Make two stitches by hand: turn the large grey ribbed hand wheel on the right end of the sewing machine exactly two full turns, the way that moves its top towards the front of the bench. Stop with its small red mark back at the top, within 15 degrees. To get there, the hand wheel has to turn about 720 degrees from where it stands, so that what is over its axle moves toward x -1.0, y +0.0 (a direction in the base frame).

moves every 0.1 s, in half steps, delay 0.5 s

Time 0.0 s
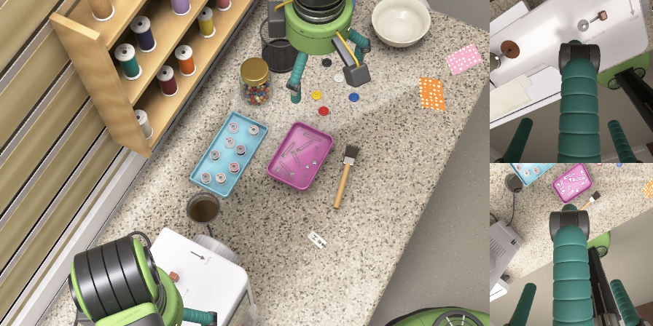C565 R513704380500600500550500587102e580657397 L462701290500600500550500587102e492656227

hold
R498504498498510500500
R495510495494526503500
R490520487488550504500
R488530481483574506500
R483538474476600503500
R478544471470618502500
R476546467463628497500e512522513
R473548465459632491500e514522512
R473546463456632485500e511522511
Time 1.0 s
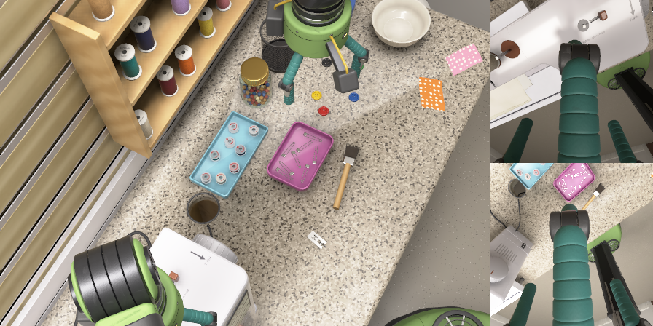C565 R511707378497600495570506571102e580659398 L462701290500600500550500587102e492656227

R473544463453630480500e507524509
R475542463450626474500
R473538463448624470500
R473538463443622465500
R473534463440620459500
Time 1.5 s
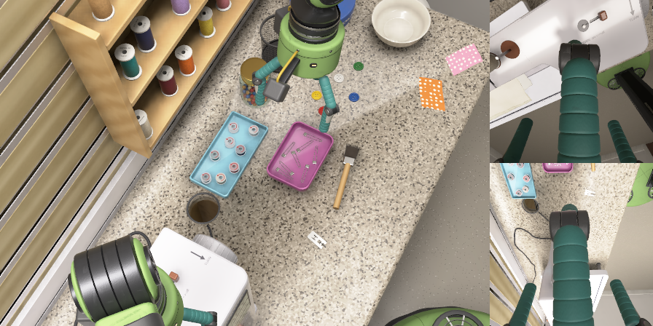C565 R506717371486596475598509481102e582664400 L462701290500600500550500587102e492656227

R475534463438616454500e496524502
R473532463435612450500e496520501
R473530463432608444500
R473530465430604440500
R475528465427600435500
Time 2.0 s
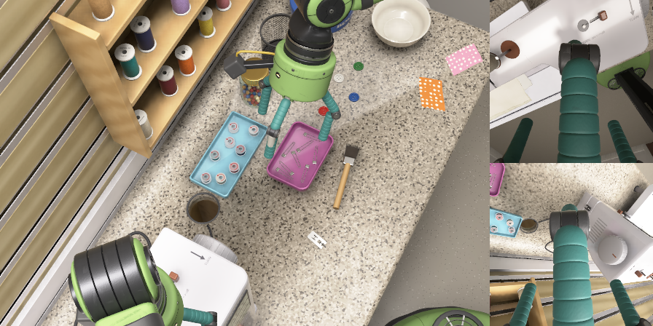C565 R500726362475586456539467414102e583670402 L462701290500600500550500587102e492656227

R475526465427594433500
R476524467424590427500
R476522467422584425500
R476520467419580422500
R476518469417574418500
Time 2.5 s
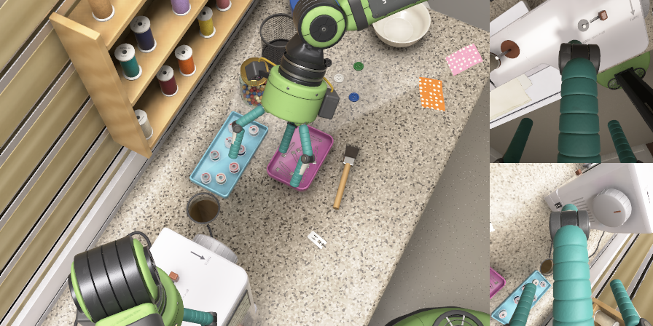C565 R494732354465571439450431447102e581676401 L462701290500600500550500587102e492656227

R478518469416568414500
R478516471414564412500
R478516471414558410500
R478514473412552408500
R479512475409544407500
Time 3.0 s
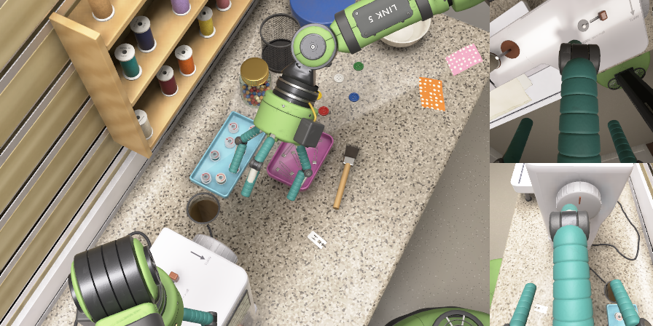C565 R489737347458552426409470530102e578684400 L462701290500600500550500587102e492656227

R481510474409538405500
R481510476409532403500
R481508478407526401500e472534467
R483508480411520406500
R486506484421514415500
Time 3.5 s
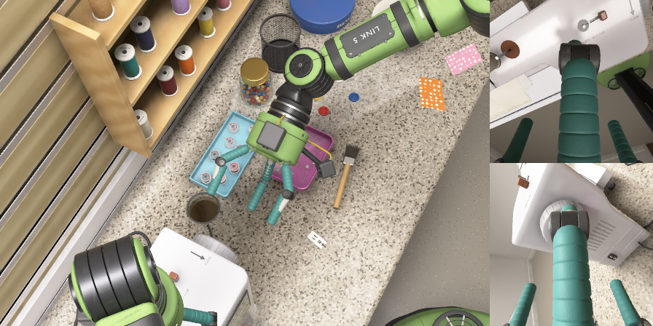C565 R484741341453531417442560555102e573693396 L462701290500600500550500587102e492656227

R490506487437508433500
R493502491453504451500
R495502495472500469500
hold
hold
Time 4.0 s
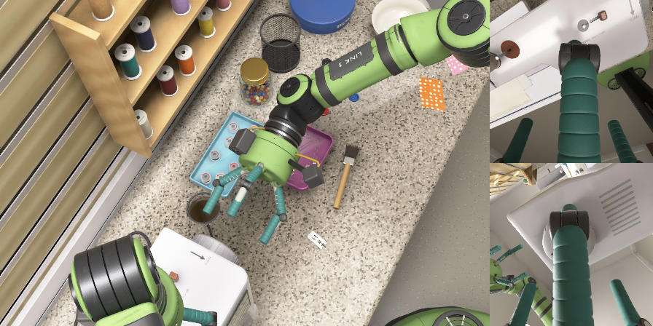C565 R480743336450507414512599502102e567701389 L462701290500600500550500587102e492656227

hold
R500500498
R493500489
R485502478
R480502468
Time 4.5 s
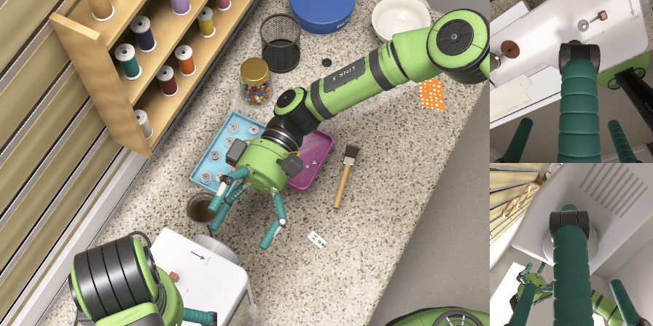C565 R479743335450500413535591480102e565704386 L462701290500600500550500587102e492656227

R480502468
R483500474
R487500479
R492500487
R495500491
hold
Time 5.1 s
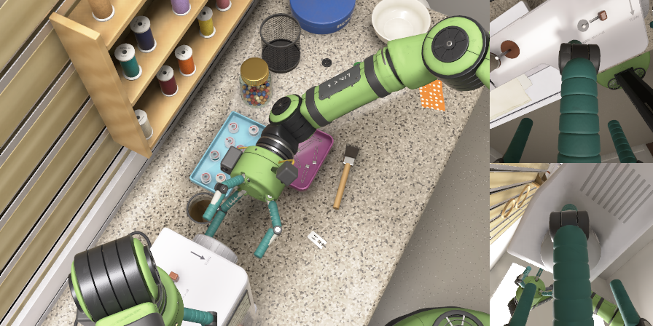C565 R476743330450500413535592480102e563705383 L462701290500600500550500587102e492656227

hold
hold
R500500500500500500460
R500500500500500500460
R500500500500500500460
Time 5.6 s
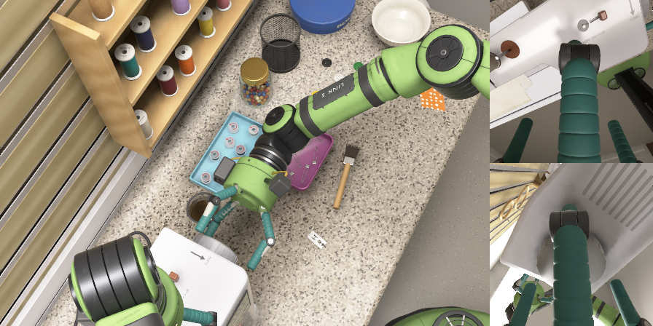C565 R474743327450500413535592480102e561705381 L462701290500600500550500587102e492656227

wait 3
R500500502500500500460
R500500502500500500460
R500500500500500500490
R500500500500500500490
R500500500505500511490
R500500500518500530500
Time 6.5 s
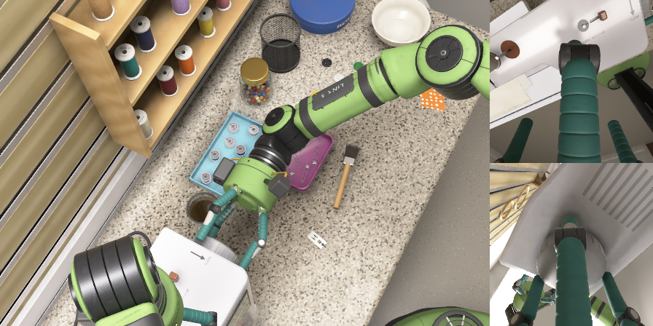C565 R474743327450500413535592480072e561705381 L463701290500600500550500587102e492656227

R500500500534500558500
R500500500549500586500
R500500500560500605500
R500500500567500616500
R500500500568500618500
R500500500568500618500e508516499
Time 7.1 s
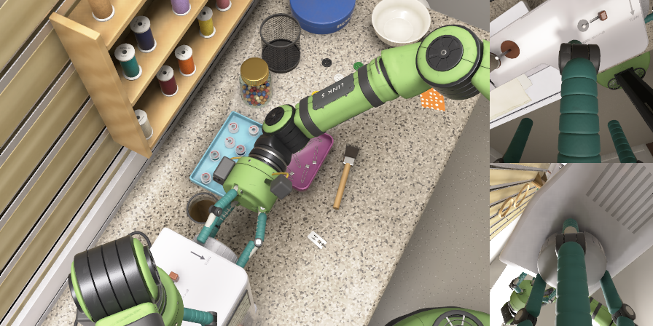C565 R474743327450500413525596486072e562706381 L462701290500600500550500587102e492656227

R500500500568500618500
R500500498568500618500
R500500500568500618500
R500500500570500618500
R500500500570500618500
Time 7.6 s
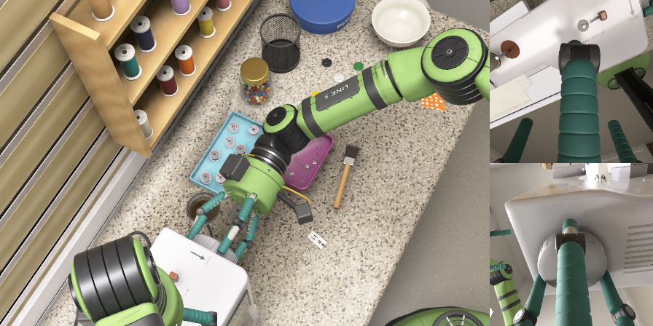C565 R474743327450500414448579531072e564710381 L463701290500600500550500587102e492656227

R500500500570500618500
R500500500570500618500
R500500500570500618500
R500500500570498618500
R500500500570498618500e503514492
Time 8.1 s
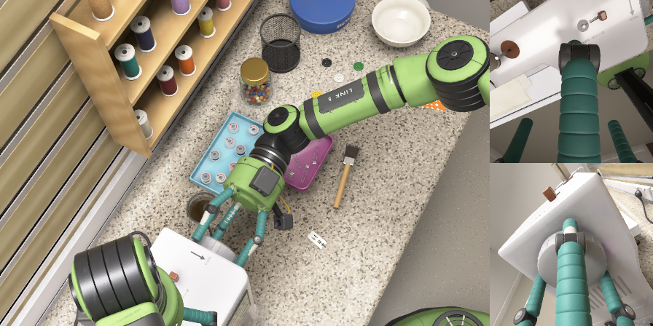C565 R474743327450500414414487550072e567715381 L462701290500600500550500587102e492656227

R500500500570500618500
R500500500570500618500
R500500500570500618500
R500500500570500618500
R500500500570500618500
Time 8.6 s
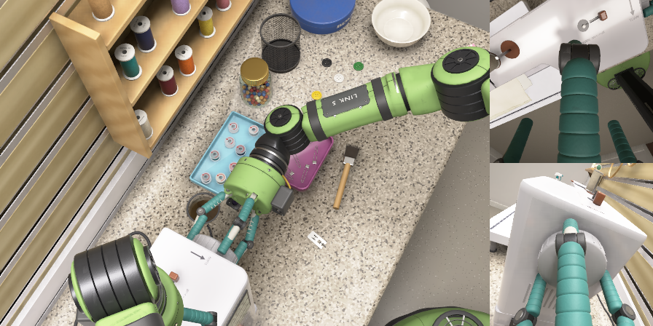C565 R474743327450500414467408519072e569720379 L463701290500600500550500587102e492656227

R500500500569500616500
R500500498570500618500e501512490
R500500498570500618500
R500500498570500618500
R500500498570500618500
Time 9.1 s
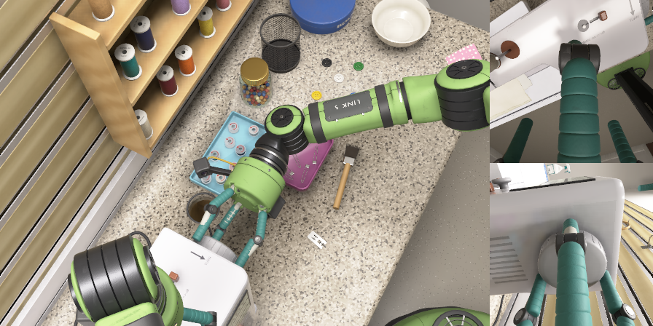C565 R474743327450500413553421470072e570724377 L462701290500600500550500587102e492656227

R500500498570500618500
R500500498570500618500
R500500498562500607500
R500500498551500586500
R500500498536500560500
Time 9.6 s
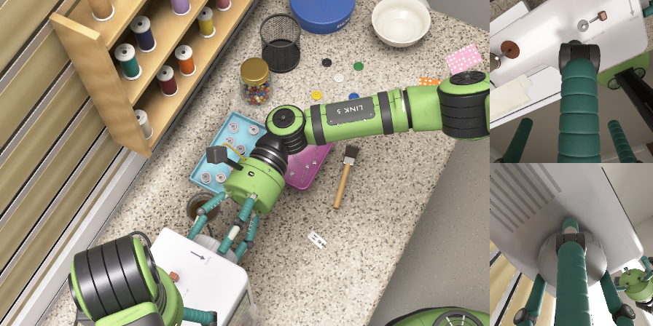C565 R474743327450500414586513450072e571727374 L462701290500600500550500587102e492656227

hold
hold
hold
hold
R500500498500500500530
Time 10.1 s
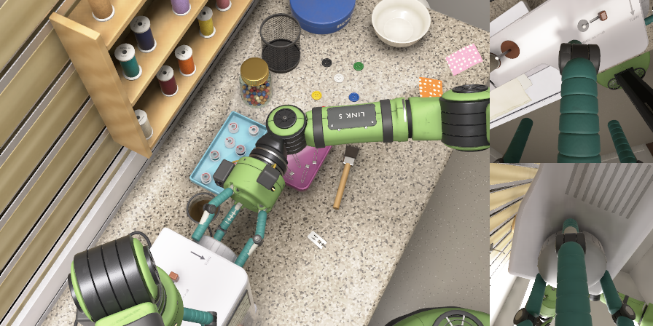C565 R474743327450500414543587475072e571730371 L462701290500600500550500587102e492656227

hold
hold
hold
hold
hold
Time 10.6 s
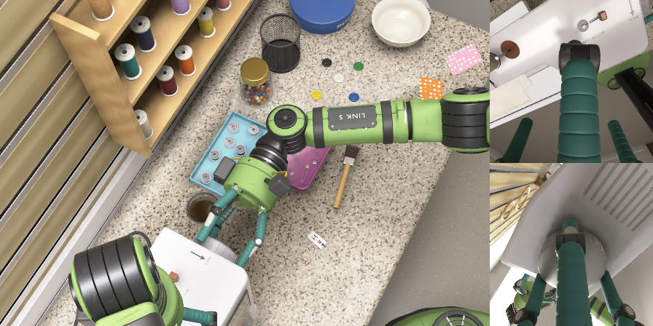C565 R474743327450500414535592480072e571730371 L462701290500600500550500587102e492656227

R500500500487500477500
R500500500464500440500
R500500500446500406500
R500500502435500387500e496482519
R498500502433500384500
R500500502430500382500
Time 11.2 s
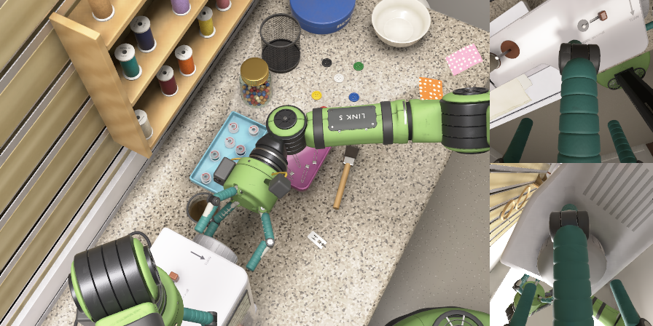C565 R474743327450500414535591480102e571730371 L462701290500600500550500587102e492656227

R500500500430500382500
R500500500432500382500
R500500500432500382500
R500500500432500382500
R500500500432500382500
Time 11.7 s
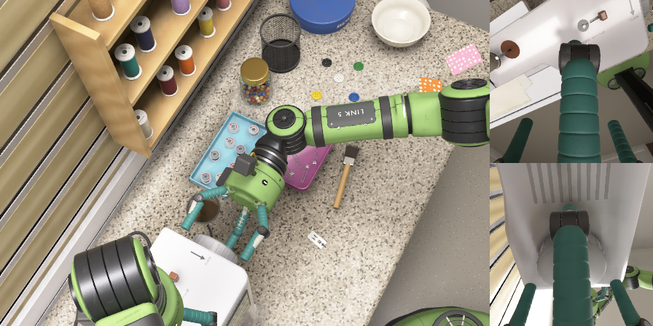C565 R474743327450500413583530452102e570727374 L462701290500600500550500587102e492656227

R500498500432500382500
R500500500432500382500e494478515
R500500500430500382500
R500500500430500382500
R500500500432500382500
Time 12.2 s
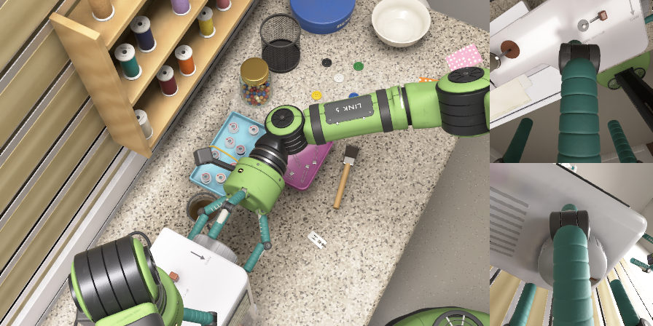C565 R474743327450500413564432463102e570723376 L462701290500600500550500587102e492656227

R500500500432500382500
R500500500432500382500
R500500500432500382500
R500500502432500382500
R500500502432500382500e489474507
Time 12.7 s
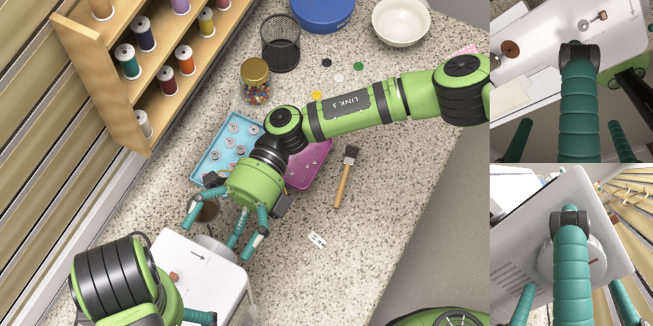C565 R474743327450500413481403511102e568719379 L462701290500600500550500587102e492656227

R500500500430500382500
R500500500430500382500
R500500498432500382500
R500500500432500382500
R500500500432500382500
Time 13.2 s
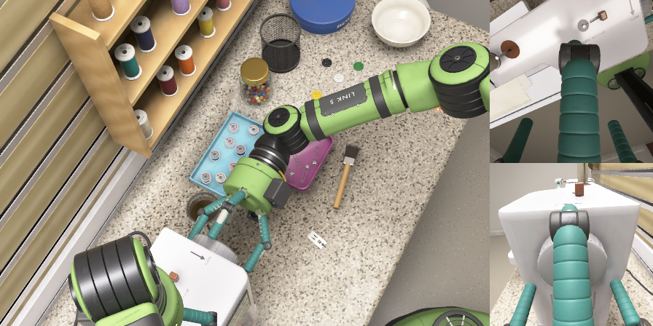C565 R474743327450500413417470548102e567715381 L462701290500600500550500587102e492656227

R500500500432500382500
R500500500433500384500
R500500500435500387500
R500500500438500395500e488478498
R500498500451500414500
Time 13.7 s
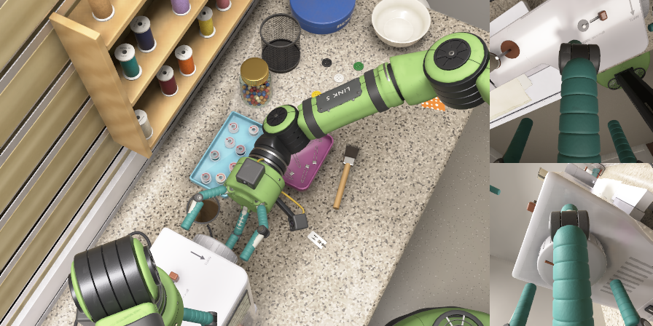C565 R474743327450500413437568537102e564710381 L462701290500600500550500587102e492656227

R500500500466500440500
R500500500482500466500
hold
R500500500498500496500
hold
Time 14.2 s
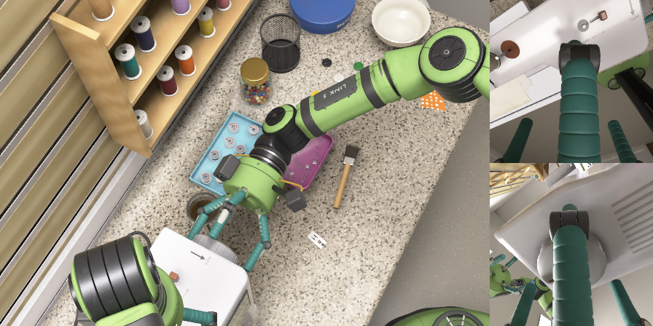C565 R474743327450500413515599491102e562706381 L462701290500600500550500587102e492656227

R500500500500500500460
R500500500500500500460
R500500500500500500460
R500500500500500500460
R500500498500500500490
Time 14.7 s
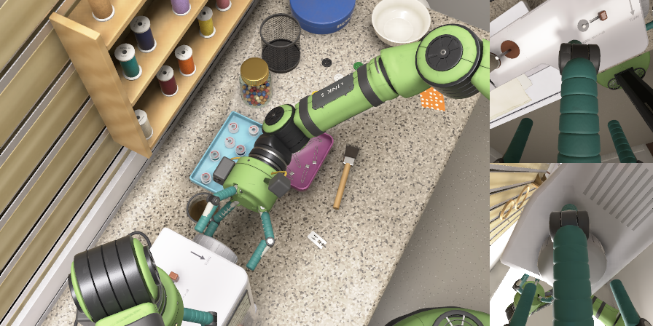C565 R474743327450500413535592480102e561705381 L462701290500600500550500587102e492656227

R500500498500500500490
R500500498507500511490
R500500498518500530500
R500500498534500558500
R500500498549500586500
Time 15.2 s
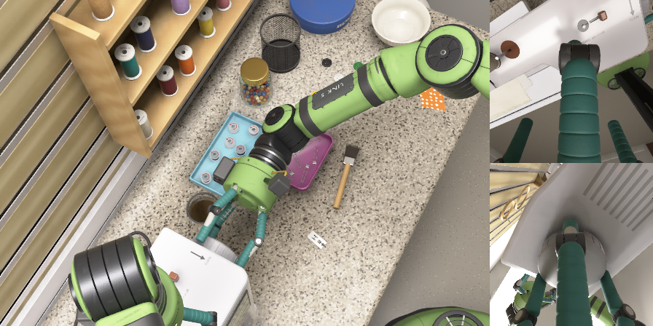C565 R474743327450500413535591480072e561705381 L462701290500600500550500587102e492656227

R500500498562500607500
R500500498567500616500
R500500498568500618500
R500500498568500618500
R500500498568500618500
R500500498568500618500e507516495
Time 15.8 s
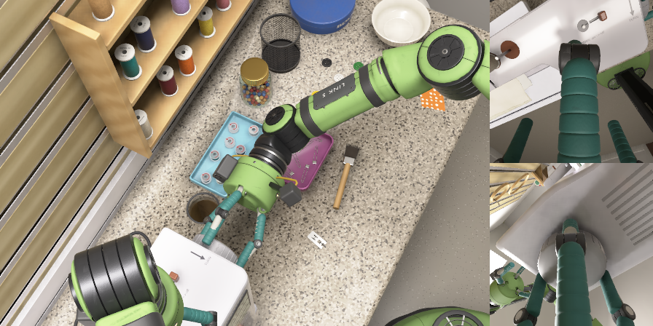C565 R474743327450500413498600502072e563708381 L463701290500600500550500587102e492656227

R500500498568500618500
R500500498570500618500
R500500498570500618500
R500500498570500618500
R500500498570500618500
